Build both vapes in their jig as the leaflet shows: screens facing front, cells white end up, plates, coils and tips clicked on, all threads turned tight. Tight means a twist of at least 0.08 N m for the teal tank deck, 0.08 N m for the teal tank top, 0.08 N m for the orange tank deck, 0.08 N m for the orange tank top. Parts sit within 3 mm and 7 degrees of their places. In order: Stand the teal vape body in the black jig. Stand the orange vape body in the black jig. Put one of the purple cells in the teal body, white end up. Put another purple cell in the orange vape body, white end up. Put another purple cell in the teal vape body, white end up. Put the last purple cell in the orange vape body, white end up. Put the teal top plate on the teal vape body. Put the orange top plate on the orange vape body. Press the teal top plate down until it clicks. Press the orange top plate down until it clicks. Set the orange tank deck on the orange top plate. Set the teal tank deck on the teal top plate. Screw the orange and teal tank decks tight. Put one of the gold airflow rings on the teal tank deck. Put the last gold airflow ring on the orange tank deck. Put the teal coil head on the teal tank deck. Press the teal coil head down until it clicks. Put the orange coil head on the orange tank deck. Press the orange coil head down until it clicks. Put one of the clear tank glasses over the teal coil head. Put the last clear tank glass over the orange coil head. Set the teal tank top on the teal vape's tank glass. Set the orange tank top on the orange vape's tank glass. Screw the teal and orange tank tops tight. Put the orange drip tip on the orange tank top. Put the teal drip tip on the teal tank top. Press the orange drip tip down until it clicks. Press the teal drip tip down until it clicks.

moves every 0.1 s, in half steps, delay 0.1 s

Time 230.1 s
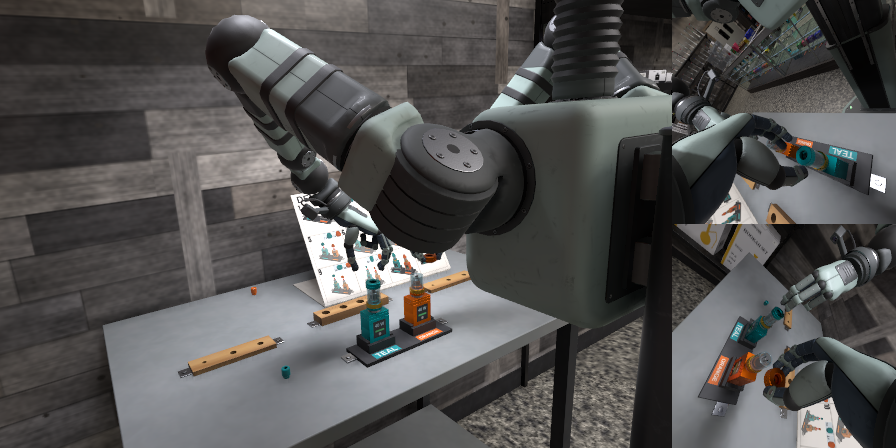C514 R540576458500600500401500488021t513521604i520555605m506556605r492536547e607473459 L507568441501600499400501498038t513486605i520435605m506435605r492465550e471481384

R473518479t501512497m499492497r500501500 L407504445500444502500r500501504
R490518491 L397536440500438502500r500501503
L401546443500438502500
L405548445500440502500r500500501
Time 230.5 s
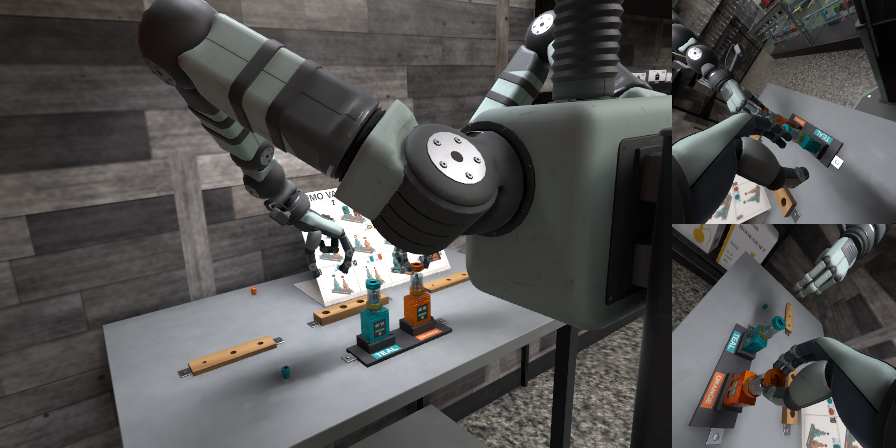C514 R536579455500600500401500489021t513521604i520555605m505555605r492537547e602475460 L486573429501600499410501457039t513487605i520435605m506435605r492466555e460484363

L413544447500444502500r500500501
L434532458502458502500
L455522472502472502500
L479510487500484502500
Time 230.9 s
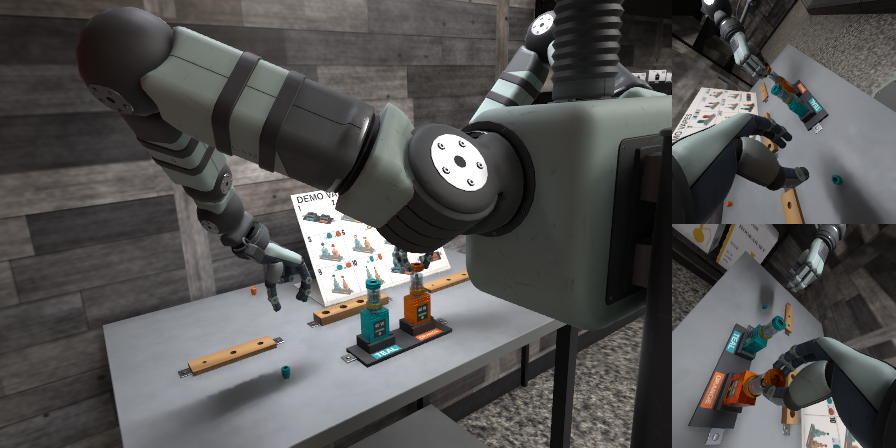C514 R536579455500600500401500489021t513521604i520555605m505555605r492537547e602475460 L471580420501600501428501430039t513487605i520435605m506435605r492466555e455490348

hold
hold
L504498500
hold
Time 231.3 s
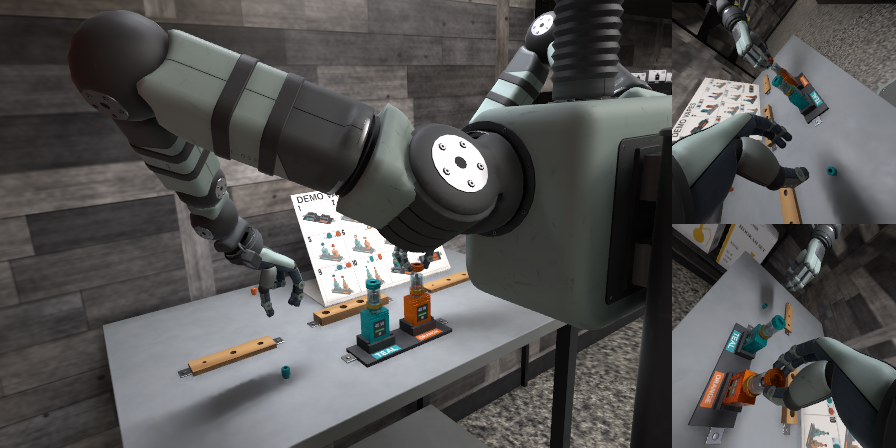C514 R536579456500600500401500489021t513521604i520555605m505555605r492537547e602475460 L470581420500600500430500428039t513487605i520435605m506435605r492466555e455490347

hold
R502500498504500500500
R500504498508500500500
R502504496
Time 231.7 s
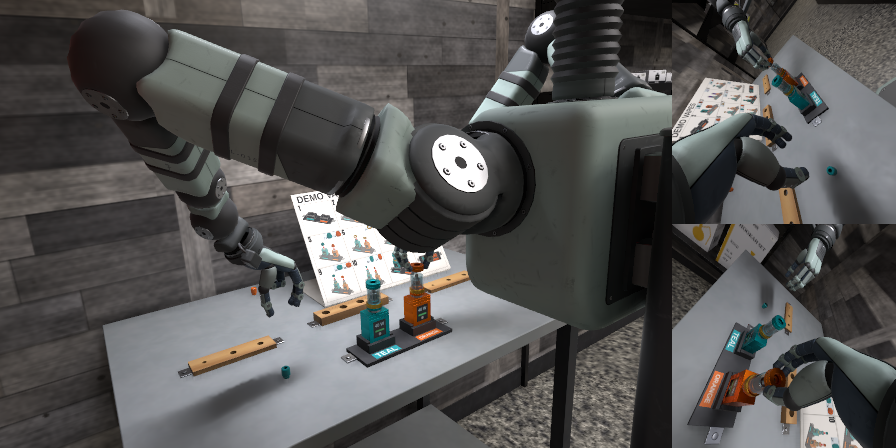C514 R536579456500600503401500489021t513521604i520555605m505555605r492537547e601474460 L470581420500600500430500428039t513487605i520435605m506435605r492466555e455490347

R502504496
R504506498
R502510500
R504508500
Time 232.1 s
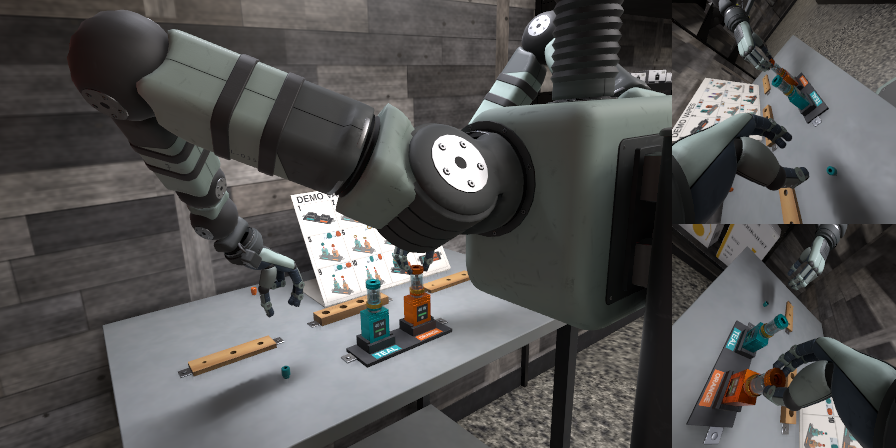C514 R536581455500600503401500489021t513521604i520555605m505555605r492537547e600475460 L470581420500600500430500428039t513487605i520435605m506435605r492466555e455490347

hold
hold
Rt499512497i499496499
R502500498502504498500
R502500500500522500500
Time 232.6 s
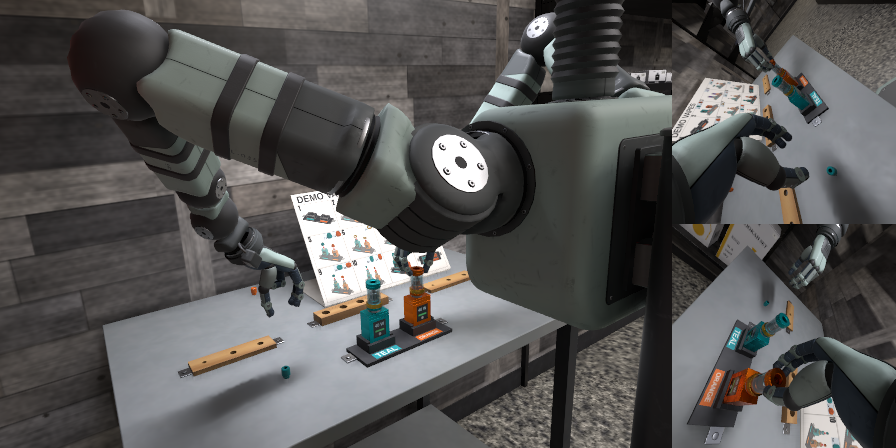C514 R536581455500600504401501490021t512521604i520555605m505555605r492537547e600475460 L470581420500600500430500428039t513487605i520435605m506435605r492466555e455490347

R502500500500546500500
R502500500500568500500
R502500498500580500500e433476450
R502500498500584500500
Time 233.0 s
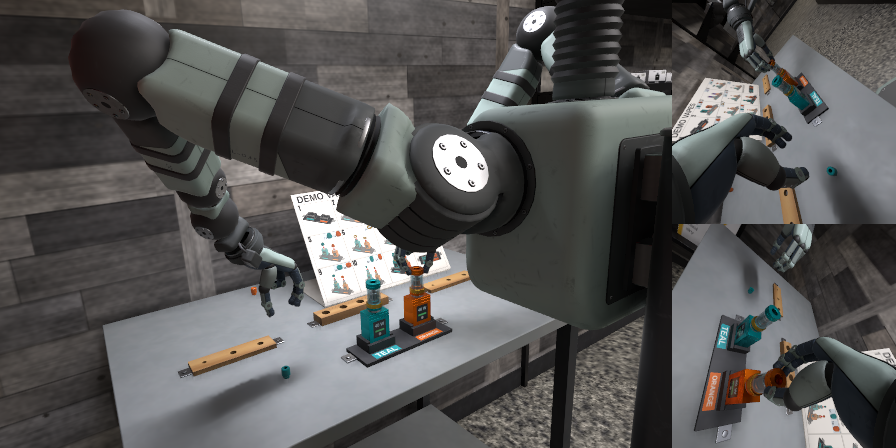C514 R536581456502600504403501526021t512521604i520555605m505555605r492537547e591471453 L470581420500600500430500428039t513487605i520435605m506435605r492466555e455490347

R502500500498582500500e412488431
R502500500498584500500e419504442
R504500500500590500500e423514444
R504500500500594500500e432524458
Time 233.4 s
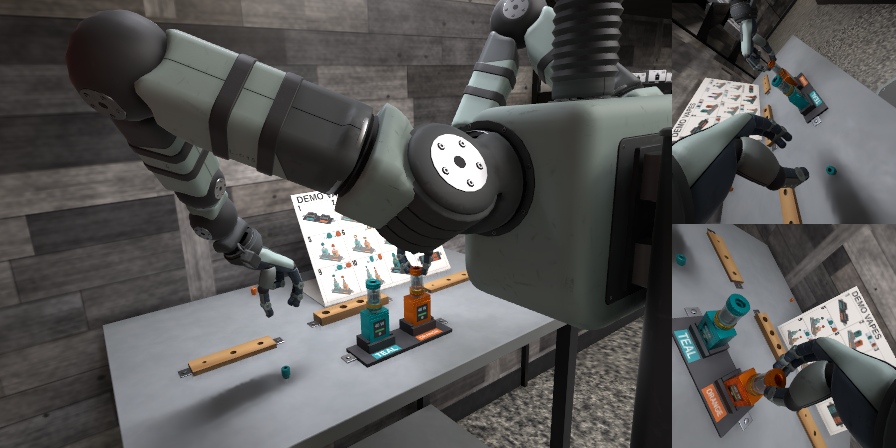C514 R536581456504600502436501576021t511522604i520555605m505556605r492537547e574470440 L470581420500600500430500428039t513487605i520435605m506435605r492466555e455490347

R504498500500596500500e448538491
R504498502500590500500e461546516
R506498502500582500500
R506498502500560500500t502512497
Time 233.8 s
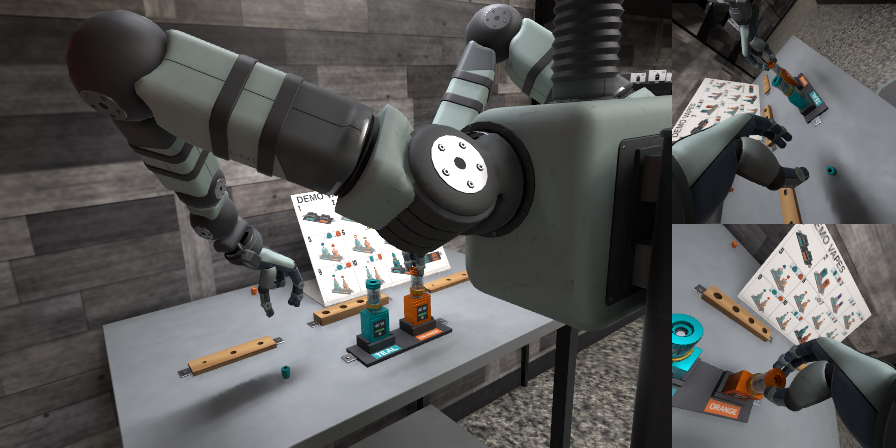C514 R536581456504600499496501600021t511521604i520555605m505556605r492537547e566478439 L470581420500600500430500428039t513487605i520435605m506435605r492466555e455490347

R504498498500528500500
hold
hold
Rt501511497m500493497 L506498500500498500500
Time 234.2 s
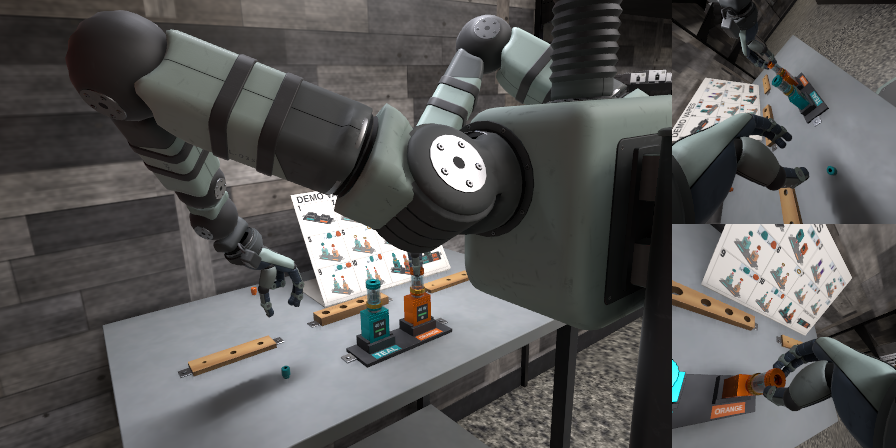C514 R536581456504600499515501599021t512521604i520555605m505555605r492537547e564479438 L470581420500600500430500428039t513487605i520435605m506435605r492466555e455490347

Rt500505499i500498500m500497499 L514496505500488500500i500499500m500499500
Rt499500500i500501500m500500501 L525494511500476500500e496508492
Rt500499500m500501500 L541490518500460500500
R504498500i500501500 L553488523500448500500
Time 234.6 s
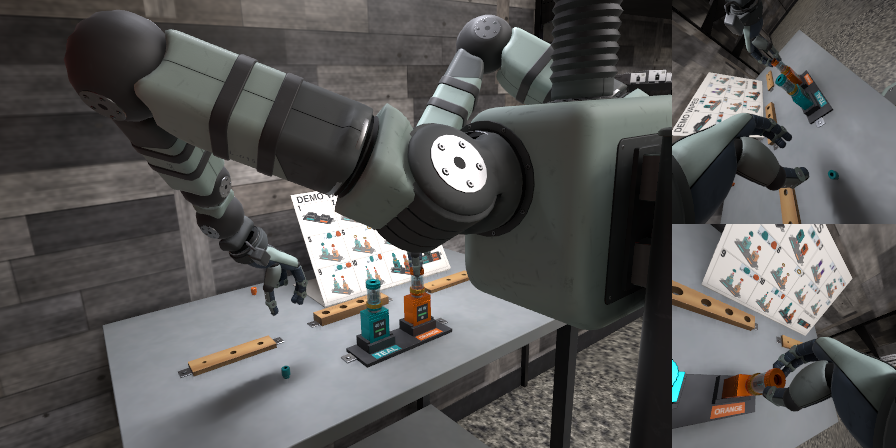C514 R536581456504600498515501599023t512520605i520556605m505556606r492537547e564479438 L473580422500600500439500420040t513487605i520434605m506434605r492466555e455491346

Rt500499500i500501500m500501499 L561486527500440502500
R504494500t500499500i500502500m500502500 L564488532500436502500
R502476502500498500500t500495500i500506500m500506500r500500501 L564488532500436500500
R500458508500492500500t500493500i500508500m500508500r500499504e526476503 L562486531500436500500
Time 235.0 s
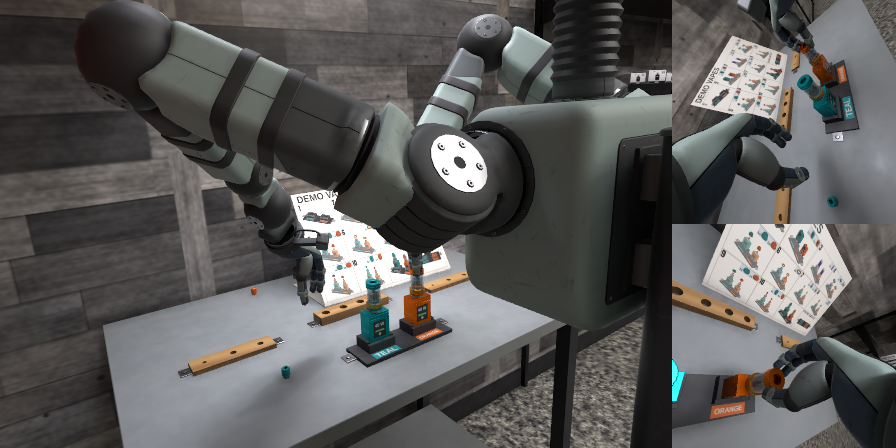C514 R536580456504600498515501599027t512519605i520558605m505558605r492537547e565477438 L486578428500600500479500402040t513487605i520434605m506434605r492466555e459484356

R489462523500474502500t500495500r500497505 L563486529500436500500
R478476541500454504500r500498506 L561486529502438502500
R473488553500442504500 L561488529502440500500
R471492557500440504500r500500503 L559488529502440500500
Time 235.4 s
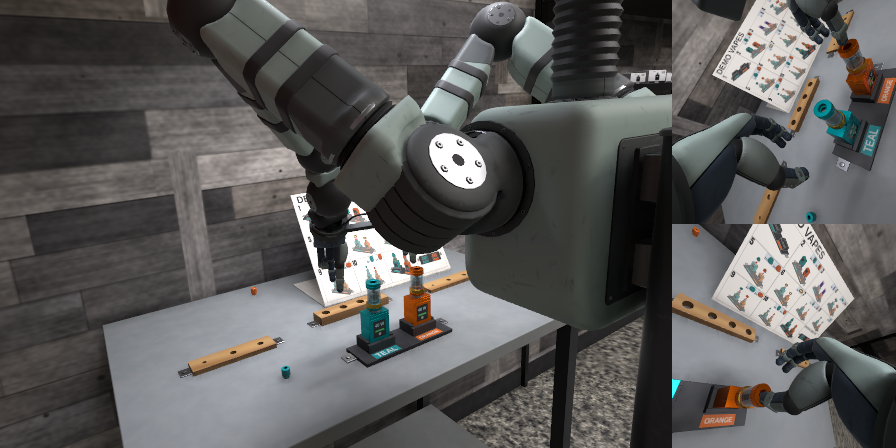C514 R531573464503600499486502599040t512513605i520565605m505565605r492534553e574473443 L499575435500600500528500404040t513487605i520434605m506434605r492466555e481469382

R469496556500436504500 L557488527500440500500
R465496558500434504500 L555488525500440500500e641488562
R465494558502432502500 L545498520502450500500e602506548
R465496558502432502500 L529514514502468500500
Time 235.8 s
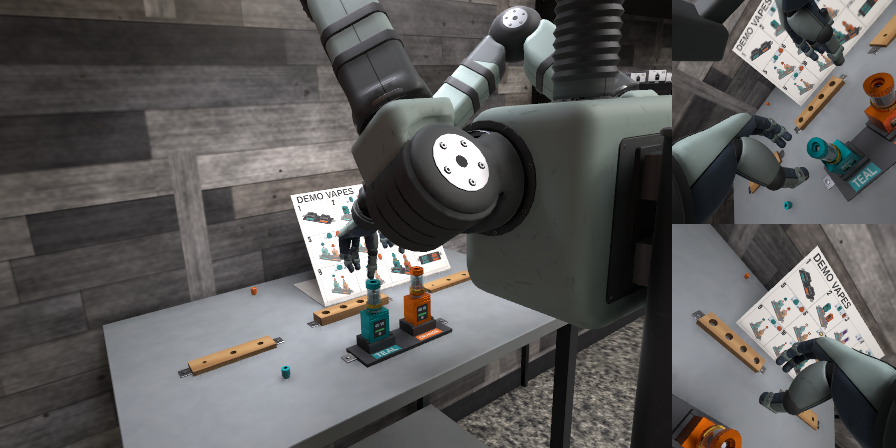C514 R525573475502600499448502585040t512513605i520565605m505566605r492534555e586475454 L510573440500600500561500420040t513487605i520434605m506434605r492466555e509466396

R469496550502430504500 L514518505500484500500
R478498537502430502500 L504510500
R487496521502430502500
R496496504500430502500
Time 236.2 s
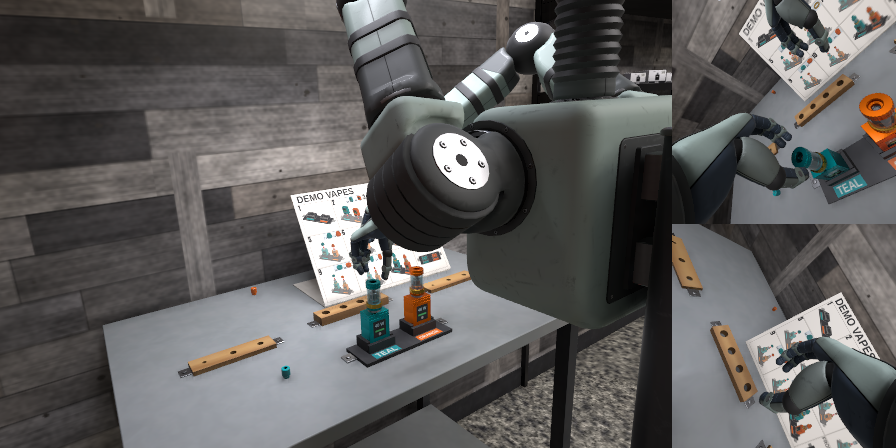C514 R519572485501600500413501550040t512513605i520565605m505566605r492534555e596480463 L512576442500600500569500427040t513487605i520434605m506434605r492466555e514468400

R505496490500430502500
R511498481502430500500e521522519
R513500475502432500500
R514500471500432500500
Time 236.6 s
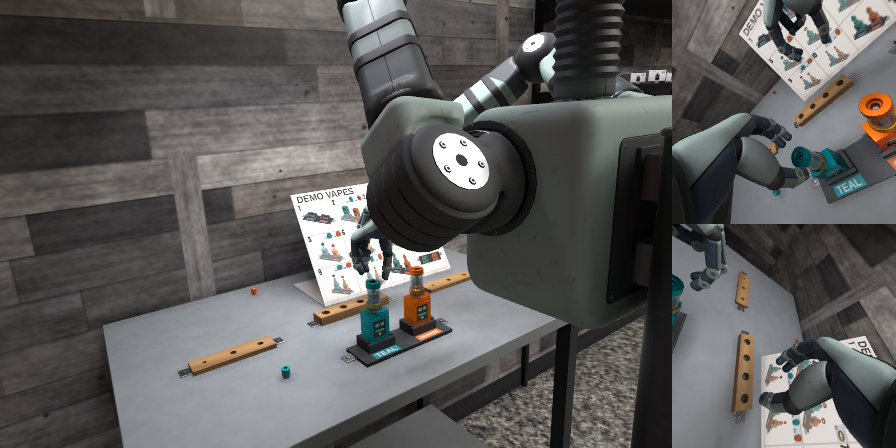C514 R521572482500600500400500495040t512513605i520565605m505566605r492534555e601484467 L513576442500600500569500427040t513487605i520434605m506434605r492466555e514468399

R516500471500432500500
R516498469500430500500
R516498469500432500500
R516500469500432500500
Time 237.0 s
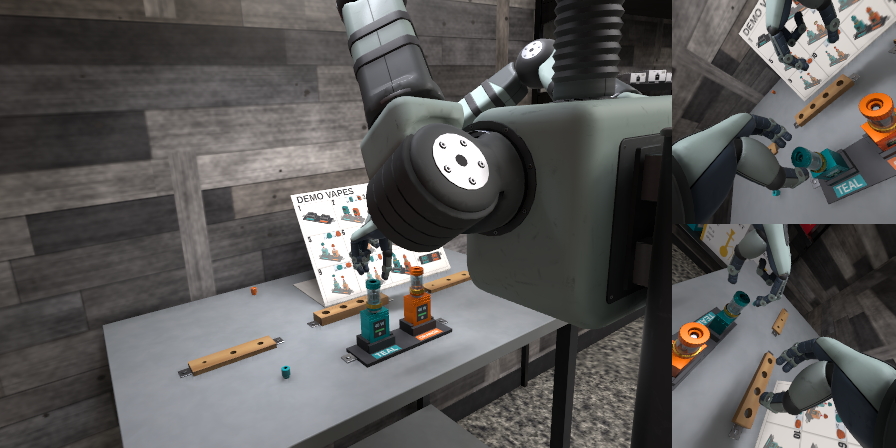C514 R524572477499600500412500453040t512513605i520565605m505566605r492534555e599486467 L512576442500600500569500427040t513487605i520434605m506434605r492466555e514468399

R516500469500432498500
R514500471500432498500
R514500471500432500500
R516500469500430500500
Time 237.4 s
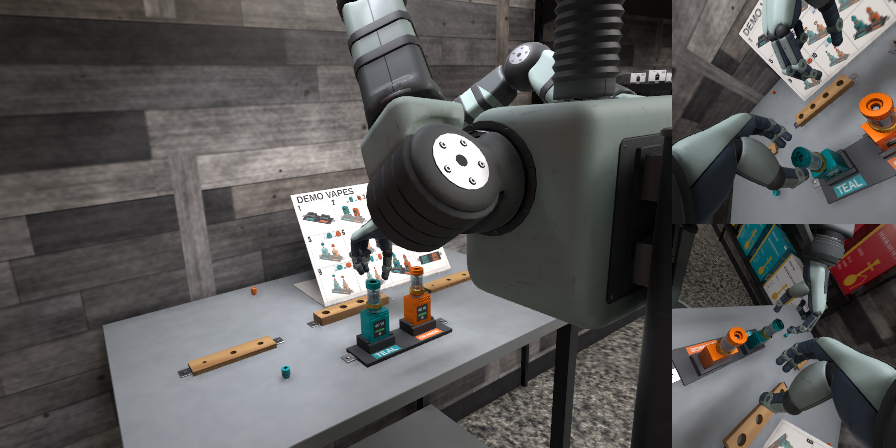C514 R527572472500600500445500416040t512513605i520565605m505566605r492534555e591487466 L512576442500600500569500427040t513487605i520434605m506434605r492466555e514468399

R516498469500432500500
R516498469500432500500
R516500469500432500500
R516500471502432500500
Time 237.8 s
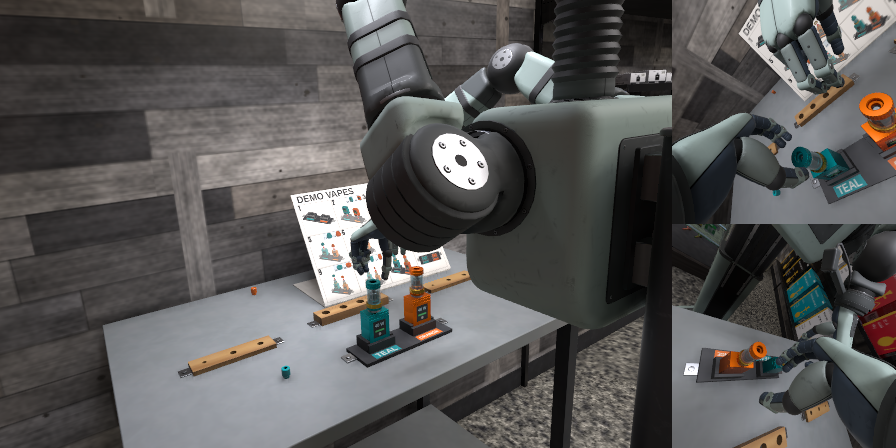C514 R530572466500600499492499400040t512513605i520565605m505566605r492534555e581487461 L512576442500600500569500427040t513487605i520434605m506434605r492466555e514468399

R516500471502432500500
R516498469500430500500
R516498469500434500500
R516500471500436500500
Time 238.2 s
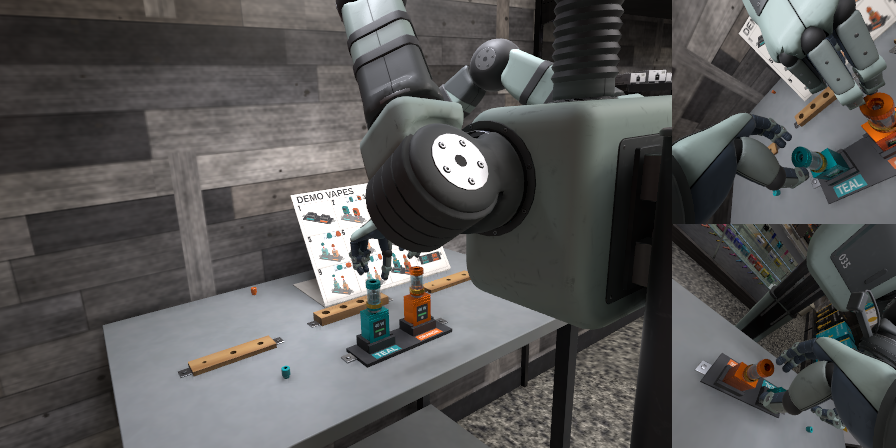C514 R533572460500600499542500409040t512513605i520565605m505566605r492534555e571484452 L512576442500600500569500427040t513487605i520434605m506434605r492466555e514468399

R513508479502450500500
R509520484500468498500
R505520490500484500500
R502512496500494500500
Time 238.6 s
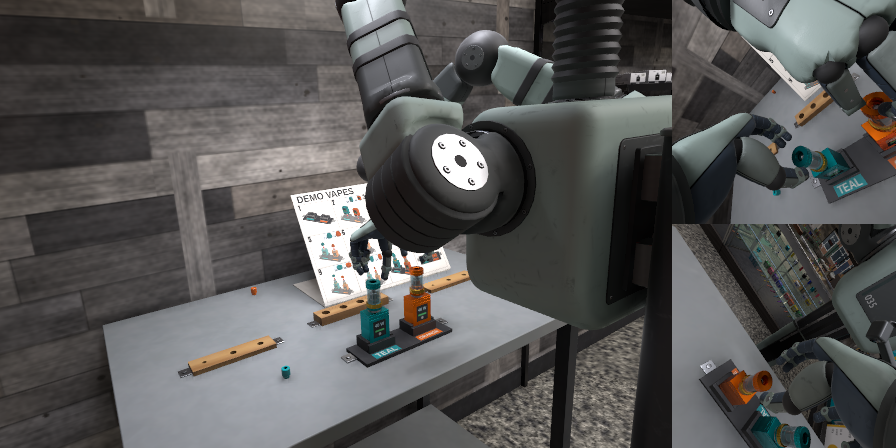C514 R536575456500600499568499427040t512513605i520565605m505566605r492534555e563484444 L512576441500600500569500427040t513487605i520434605m506434605r492466555e514468399

hold
hold
hold
hold
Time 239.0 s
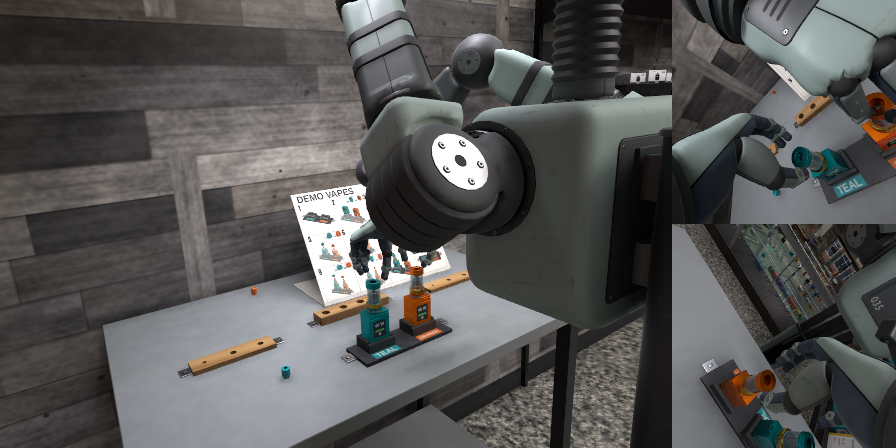C514 R536576456500600500569500427040t512513605i520565605m505566605r492534555e563485443 L512576441500600500569500427040t513487605i520434605m506434605r492466555e514468399

R502510498 L500510498
R502522498 L500520498
R502528498 L500524500
R502524498 L500520500
R502514498
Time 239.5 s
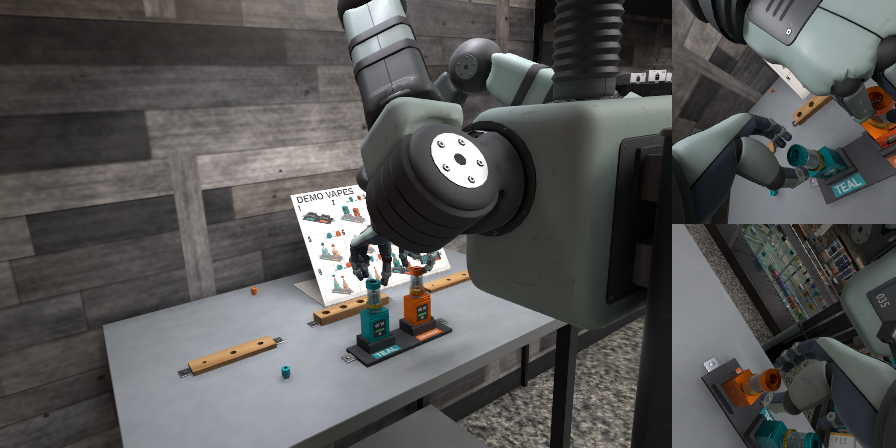C514 R536580456500600500569499427040t512513605i520565605m505566605r492534555e561488444 L512580442500600500569500427040t513487605i520434605m506434605r492466555e514471403

L502502496
hold
hold
Rt500502500i500498500m500498500 L502502498t499498500i500502500m500502500
